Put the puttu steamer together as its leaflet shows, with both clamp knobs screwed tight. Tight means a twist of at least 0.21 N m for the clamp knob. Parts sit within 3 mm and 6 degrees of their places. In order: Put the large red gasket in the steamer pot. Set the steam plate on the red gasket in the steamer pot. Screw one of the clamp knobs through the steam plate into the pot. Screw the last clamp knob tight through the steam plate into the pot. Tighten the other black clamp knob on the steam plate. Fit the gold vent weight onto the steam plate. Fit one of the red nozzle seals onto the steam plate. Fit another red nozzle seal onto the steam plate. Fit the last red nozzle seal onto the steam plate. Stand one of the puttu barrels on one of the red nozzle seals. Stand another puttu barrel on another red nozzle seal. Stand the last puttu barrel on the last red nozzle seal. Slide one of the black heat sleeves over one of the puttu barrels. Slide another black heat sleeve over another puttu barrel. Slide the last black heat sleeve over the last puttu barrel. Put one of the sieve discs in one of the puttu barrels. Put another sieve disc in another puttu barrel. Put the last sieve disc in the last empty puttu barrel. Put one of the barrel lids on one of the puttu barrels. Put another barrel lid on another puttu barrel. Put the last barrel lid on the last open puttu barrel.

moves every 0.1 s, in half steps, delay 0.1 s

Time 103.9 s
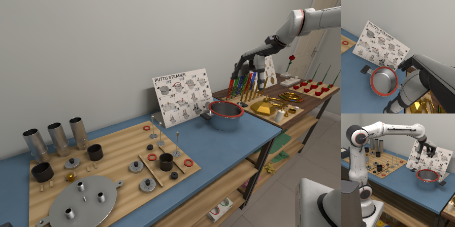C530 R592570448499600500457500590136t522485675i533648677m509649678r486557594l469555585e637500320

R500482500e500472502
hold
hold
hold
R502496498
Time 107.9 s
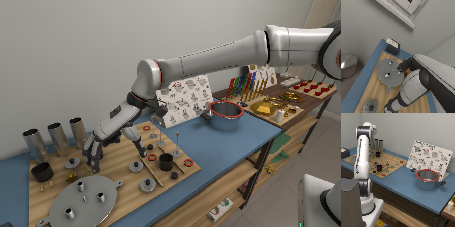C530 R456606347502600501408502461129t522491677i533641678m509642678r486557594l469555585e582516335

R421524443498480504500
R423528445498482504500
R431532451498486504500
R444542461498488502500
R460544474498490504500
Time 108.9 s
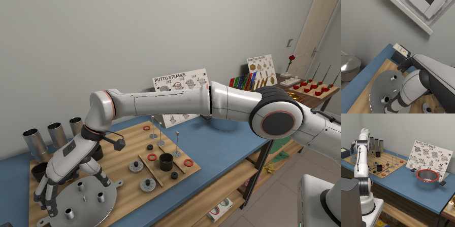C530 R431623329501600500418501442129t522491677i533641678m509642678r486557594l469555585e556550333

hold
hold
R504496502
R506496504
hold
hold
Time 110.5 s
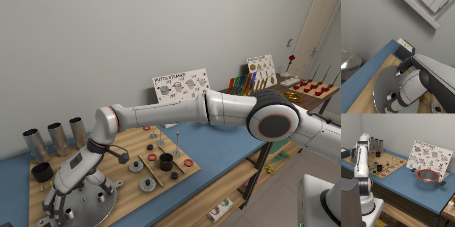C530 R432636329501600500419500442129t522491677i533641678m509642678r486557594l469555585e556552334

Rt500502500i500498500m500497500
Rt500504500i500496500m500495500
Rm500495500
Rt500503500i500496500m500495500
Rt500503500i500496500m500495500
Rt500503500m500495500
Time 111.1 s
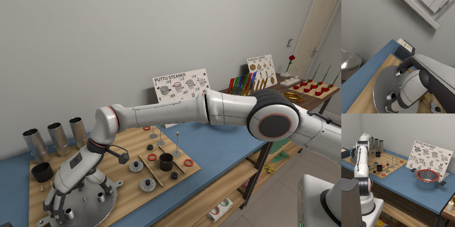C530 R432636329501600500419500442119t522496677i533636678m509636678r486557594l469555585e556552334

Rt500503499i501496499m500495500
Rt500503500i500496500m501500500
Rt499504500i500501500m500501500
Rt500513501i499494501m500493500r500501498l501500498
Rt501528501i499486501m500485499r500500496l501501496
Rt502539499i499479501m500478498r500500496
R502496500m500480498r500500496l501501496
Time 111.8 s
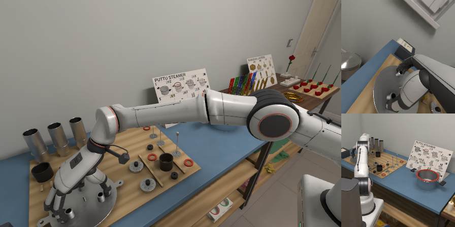C530 R432636329501600500419500442109t522501677i534631678m509632678r486557591l470556582e556552334

R502482500t501540498i498480500m500479498r499500496l501501496
R504464502m501478498r499500496
R504446502i496484500r500501496l500501497
R504444500i496485500r500501496l500501497
R502462498
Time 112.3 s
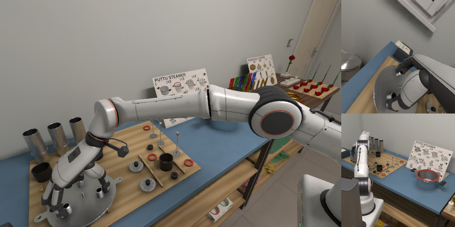C530 R432628330501600500419500442105t522503677i536627678m506632678r486557585l470558577e557550334

R502482500r500501496l500501497
hold
hold
R508464504m503478498r499502499l500501499
R514436510
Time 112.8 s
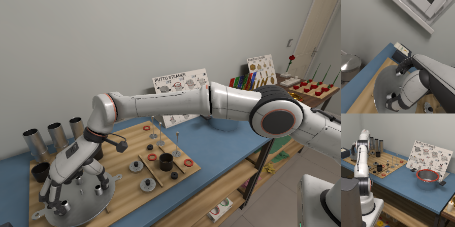C530 R432625329501600499419501442105t522503677i536627678m506632678r486558581l469559573e557550334

R528416522502502502500
R544422533i495484500r500502499
R559428547
R569440557
R575452561
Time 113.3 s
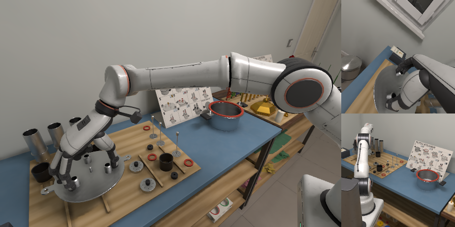C530 R442606338500600500418500443105t522503677i536627678m507632678r486561580l469560573e565534336

R577462563
R581470567502502498500
R581476567
R581480567
R581484567
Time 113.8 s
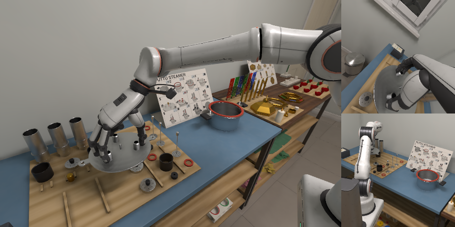C530 R463598356499600501418499443105t522503677i536627678m507632678r486561580l469560573e582518340

R583488569i495484500m504477497
R583490569502500498500
R581490569502502498500
R583490567
R583490567
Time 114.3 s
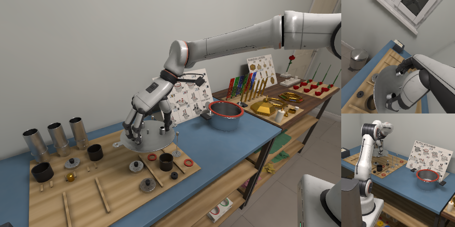C530 R484596374499600501417499444106t522503677i536627678m507632678r486561580l469560573e595509343

R583490569502500498500
R581490569502502498500
R581492569
R581492569
R581492569502500498500
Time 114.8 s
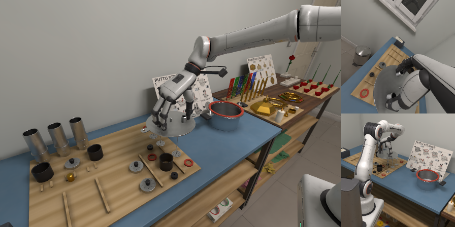C530 R506594393498600502416499445106t522503677i536627678m507632678r486561580l469560573e606505346

R581490567502502498500i494484500m504477498
R581490569
R583492569
R581492569502502498500
R581490567
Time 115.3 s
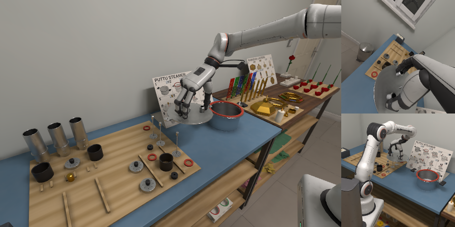C530 R528592412498600502416500446106t522503677i535627678m507632678r486561580l469560573e613504351

R581490567
R583492569502500498500
R581492569
R581490569502502498500
R579492567t500539498i493483500m505477497
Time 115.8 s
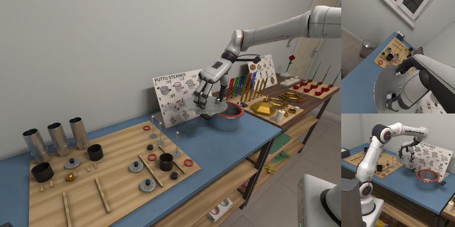C530 R549590431498600504416500446106t522503677i535627678m507632678r486561580l469560573e618506357

R581492567
R579496567
R579500569
R579506567502502500500
R577516563
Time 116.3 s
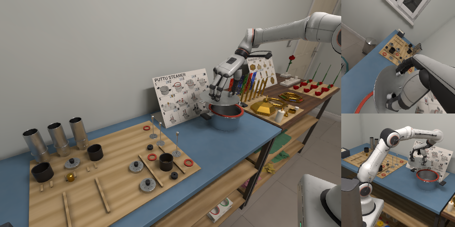C530 R571590449498600504415500447106t522503677i535627678m507632678r486561580l469560573e623511368

R571526557
R555542545
R536552530
R518550512
R506540502
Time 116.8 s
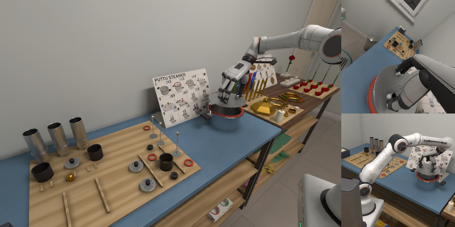C530 R585601462498600504415500448106t522503677i535627678m507632678r486561580l469560573e628520380

R500520498
hold
hold
hold
R500496496
Rt502539498i492483500m506477497
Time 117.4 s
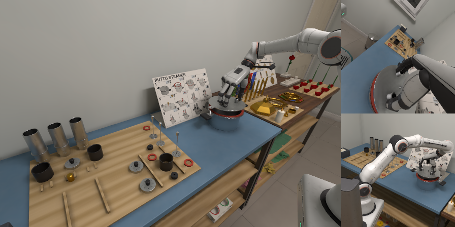C530 R586606463498600504415501448106t522503677i535627678m507632678r486561580l469560573e628521381

R502500494504502500500
R502508492506502502500
R502510490
R502508494
R502506496
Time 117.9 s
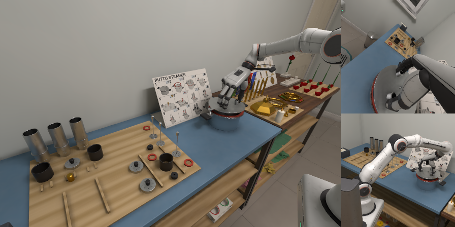C530 R586608462498600506414501449106t522503677i535627678m508632678r486561580l469560573e628519379

R500506496
R500506498
R500508498
R500510496
R500508496
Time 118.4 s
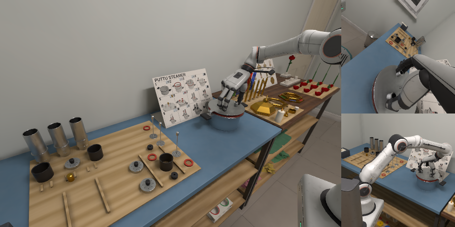C530 R586612462498600506414501448106t522503677i535627679m508632678r486561580l469560573e628520380

R502504496
R502500498i491482499
hold
hold
hold
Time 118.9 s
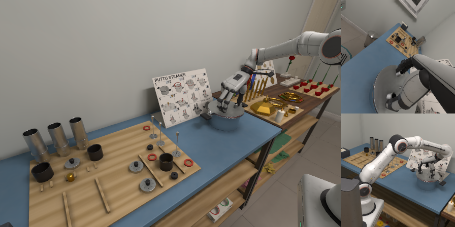C530 R586614462497600506414501448106t522503677i535627678m508632678r486561580l469560573e628521381

hold
R500496496
R500496494
R500496494
R500496494
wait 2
R500498496t501522500i496490500m502487499
Rt500502500i499499500m500499500
R500498496t500499500i500501500m500501500
Rt500499500i500502500m501502500
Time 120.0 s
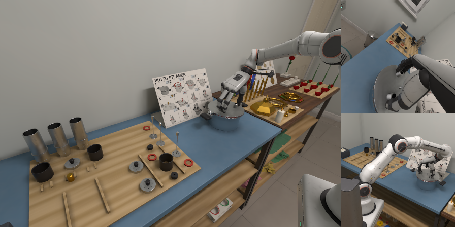C530 R586614461497600506414501448107t521501677i535627678m507632678r486561580l469560573e628520380

Rt500499500i500503500m501502500
Rt500499500i499503500m501502500
Rt500494500i499510500m501507500r500499502l500499502
Rt500493500i499510500r500499505l501497507
Rt500496500i499506500m501503500r500498505l500498505
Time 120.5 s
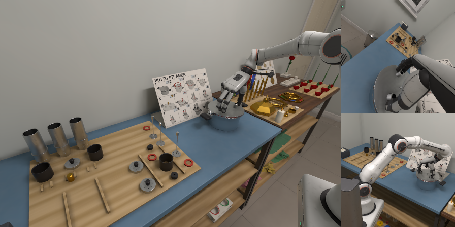C530 R586614461497600506414501448116t521497677i535633678m508637678r486561580l469559573e628520380

Rr500497509l501498507
R500484496t500506500i500495500m501495500r500497510l501498507
R500456496t500511500i500489500m500490500
R490440484500498500500t500512500i500489500m500488500
R469444458498494500500t500512500i500489500m500488500
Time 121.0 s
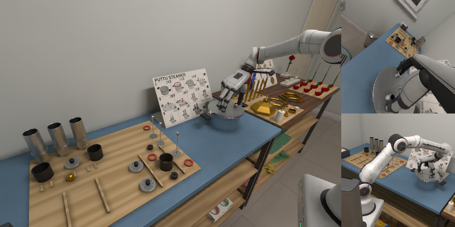C530 R585610461497600507414501448115t522498677i534634678m509636678r486557593l470555584e628519379

R451466437498490498500t500512500i500489500m500488500
R439488425498488498500t500511500i500489500m500488500
R435502419498488500500t500510500i500489500m500488500
R435510419498486500500t500510500i500488500m500488500
R437510419498484500500t500510500i500488500m500488500
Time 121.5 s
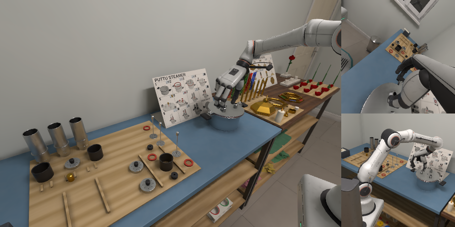C530 R572603445498600506419502441078t522516677i534616678m509616678r486557594l470555585e624511368

R435512419496484500500t500509500i500488500m500488500
R435512421496484500500t500509500i500487500m500488500
R435512419498482500500t500509500i500494500m500495500
R437512421498482500500t500510500i500495500m500495500
R437512421496482502500t500506499i499495499m500495499r500501499l500501499
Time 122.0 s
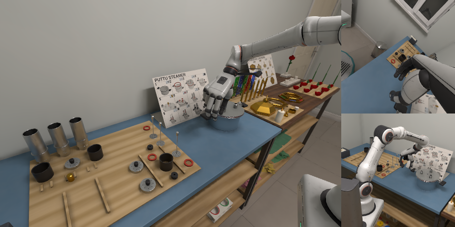C530 R554607423499600504430502429046t521531677i534597678m509598678r486557594l470555585e617507359

R437514421496482502500t499500500i500498500m500498500r500501500l501500500
R435512419498482500500t499500500i500499500m500499500
R437512421498482500500t501511498i500495499m500495499r500500498l500500498
R435512421498482500500t500501500i500501500m500501500r500499500l500501500
R437512421498482500500t500500501m500501500l500500501
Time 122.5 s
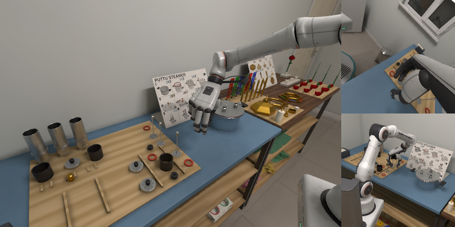C530 R536610401499600503443502418035t521538676i533593678m509594678r486557593l470555584e610507354

R435512419498482500500l500500501
R437512423498484502500t500499500
R437512423498486502500
R439514423498486500500
R441520425498488500500
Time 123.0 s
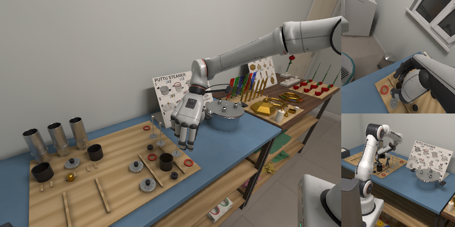C530 R518614379500600502457502410036t521538677i533595678m509595678r486556594l469556584e600509349

R445526433498490502500
R455534445498492502500
R472538464498494502500
R488542484
R498534496
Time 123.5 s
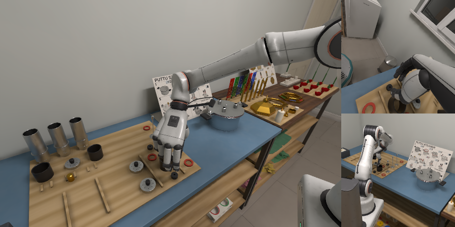C530 R505623363502600501466502406036t521538676i533595678m509595678r486556594l469556584e590514347

R502516500
hold
hold
hold
hold
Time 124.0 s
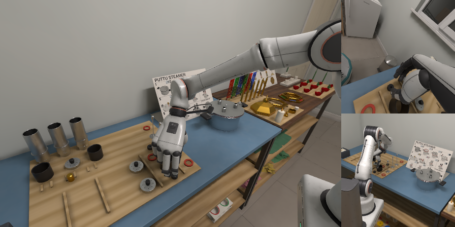C530 R504628362501600500466501406036t521538676i533595678m509595678r486556594l469556584e589515347

hold
R502498502
hold
R502498502
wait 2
R504520502500498502500
R504540504
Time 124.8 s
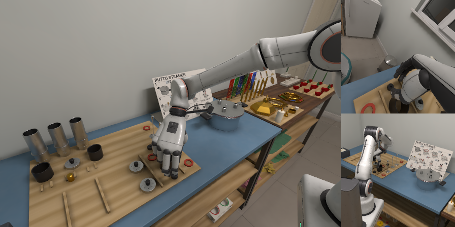C530 R504628362501600500466501406036t521538676i533595678m509595678r486556594l469556584e589515348

R502546504498498500500
R502540502
R502532500
R504522498
R502510498
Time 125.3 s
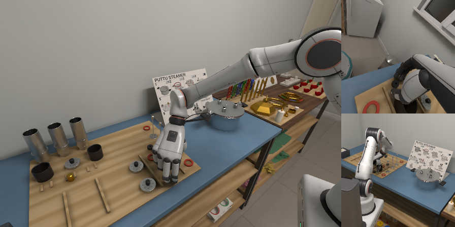C530 R504639363501600499468500405036t521538676i533595678m509595678r486556594l469556584e585520351

hold
hold
Rt500502500i500497500m500498500
Rt500504500i500495500m500495500
Ri500495500
Rt500505500i500494500m500495500
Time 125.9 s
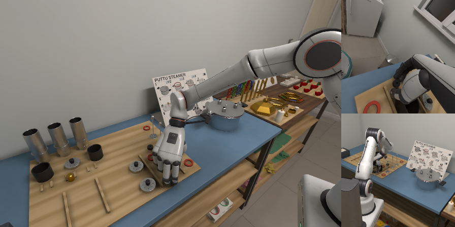C530 R504640363501600500467500405032t522538677i534592678m509592678r486556594l469556584e584520351

R502500500t500505500i500495500m500495500
Rt500505500i500494500m500495500
Rt500506500i500494500m500495500
Rt499507500i500494500m500495500
Rt499508499i500494500m500495500
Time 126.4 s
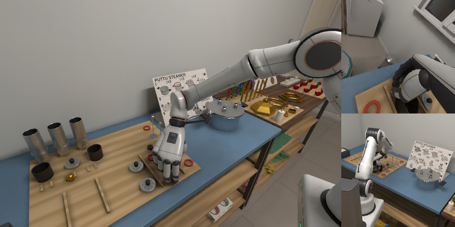C530 R504640363501600500467500405022t522541678i534584679m509585678r486556594l469556584e584520351

Rt500506498i500498499m500499499
Rt500511497i499496498m500498498r500501498l501500498
Rt501515495i498495497m500496497r500500496l501501496
R502498498t501517496i498494498m500495498r500500496
R502484498m499494498r500500496l501501496
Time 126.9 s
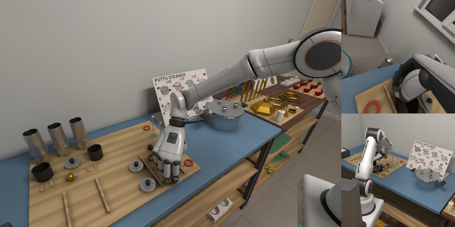C530 R504640363501600500467500405019t521543677i534582678m509584678r486557591l470556582e584520351

R502466500t501512497i499494498m499494498r500500496l501501497
R502454500t501509498m500494498r499500496l501501497
R504452500r499501496l500501497
R502468500t501511497r500501496l500500497
R502488500500500500500t501511498i499495499m499495498r500501496l500501497
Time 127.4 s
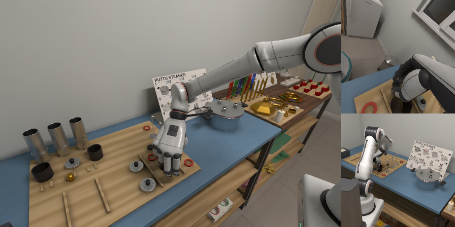C530 R504630363500600500468500405019t521543677i534582678m509584678r486557585l470558577e587517349

Rt502512497i499494498r500501497l500501497
Rt502511498i499495499r499501497l500501497
R506496502r499502498l500501498
R524488516500502500500
R544478531500506500500t501510497i499494498r500502499
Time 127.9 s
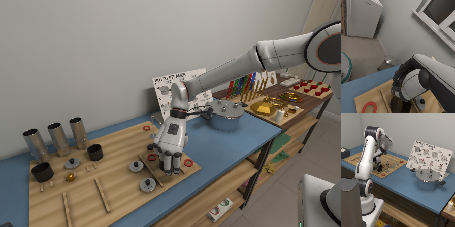C530 R505630363500600500467500405019t522543677i534583679m508584678r486559580l469559573e588516349

R563474547500510500500
R575478555500512498500
R581478559500514498500t501512497i499494498m500494498r499501499
R581478563498514498500t501514496i499493497m500494497
R579478565498516496500
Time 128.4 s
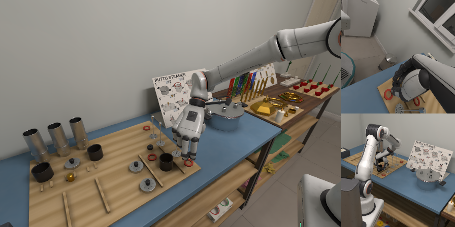C530 R523624377500600500457500410019t522543677i534582678m509584678r486560579l469560572e600509350

R579478565500516496500r500501500
R579478567500518496500
R577478567500518496500m500493497
R575478571500520496500
R573478571500520496500
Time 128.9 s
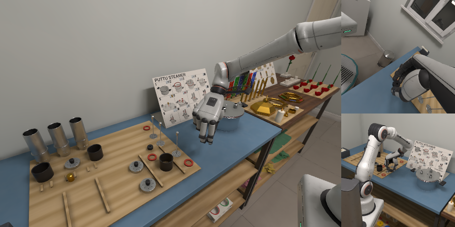C530 R544618396500600498443499418018t521543677i534582678m509584678r486561579l469560572e611506353

R571480573500520496500
R571478575500522496500
R571478577500522496500
R569480577500520496500t502514496
R567480577500522496500
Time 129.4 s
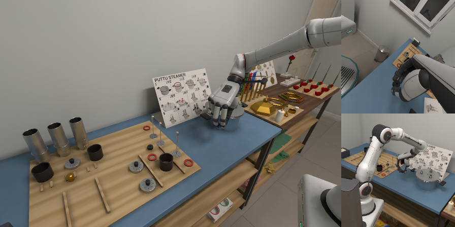C530 R563612416502600497427499431018t521543677i534582678m509584678r486561580l469560572e620506357

R565480579500522496500
R563478581500520498500
R563480581500520498500
R561480581500520496500
R557480583500520496500
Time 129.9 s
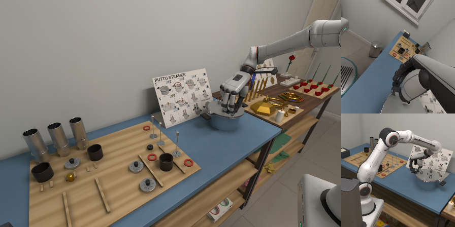C530 R581607439502600495415499447018t521543677i534582678m509584678r486561580l469560572e626510367

R555480583500518498500
R555480585502518498500
R555480587502518498500
R551480587502516498500t503514497
R549486585502514498500
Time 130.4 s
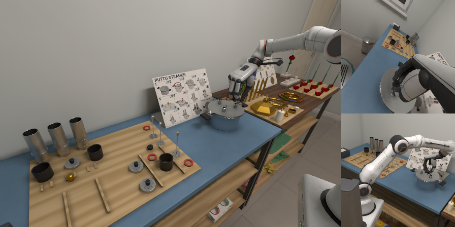C530 R596601462502600493407500463018t522543677i534582678m509584678r486561580l469560572e632520380

R547490583502512498500
R541506572502510500500
R533520558502508500500
R518534534
R506538514502502498500
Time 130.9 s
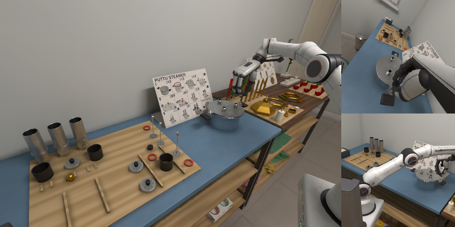C530 R607603482502600492404499472018t522543677i534582678m509584677r486561580l469560572e637541397

R500526502
hold
hold
Rt501510498i499495499m499495498
hold
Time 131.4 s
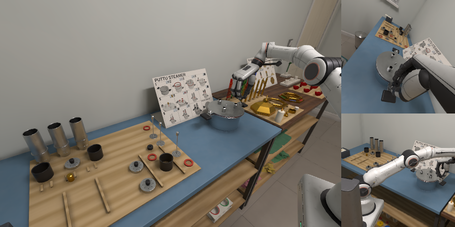C530 R607607483502600493404500473018t522543677i534582678m509584677r486561580l469560572e637544398

hold
R500498496
R498498494
hold
hold
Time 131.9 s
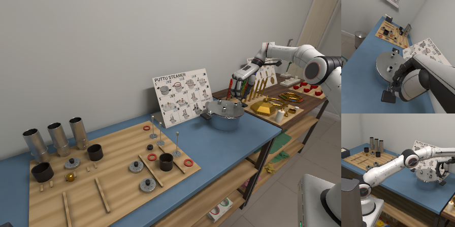C530 R607607483502600493404500473019t522543677i534583678m508584678r486561580l469560572e637543398

hold
R502506498
R502514498
R502516498
R502510498
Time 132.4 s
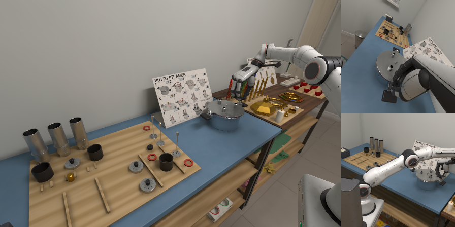C530 R607610483502600493404500473019t522543677i534583678m508584678r486561580l469560572e637543398

R502506498
R500506496
R500508496
R500508496
R500508498
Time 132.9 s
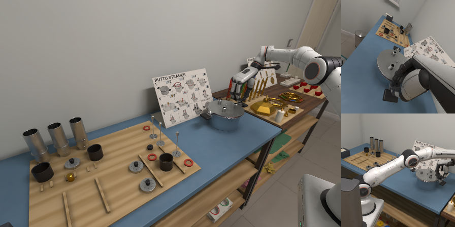C530 R607613483503600493404501473019t522543677i534582678m508583677r486561580l469560572e637544398

R500506498
R500504496t501512497
Rt501513497i498494498
Rt501514496i498493498m500495498
Rt501515496
R500504498500504500500
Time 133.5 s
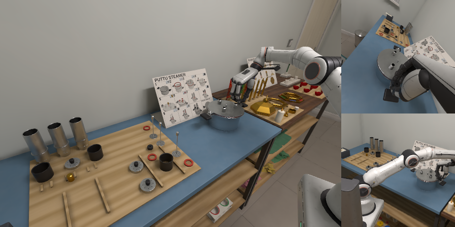C530 R607613483502600493404501473018t522543677i533582678m508583677r486561580l469560572e637543398

R498502496500524500500
R498502496500546500500
R498502496500564500500
R498500498502576500500
R500500496502582502500
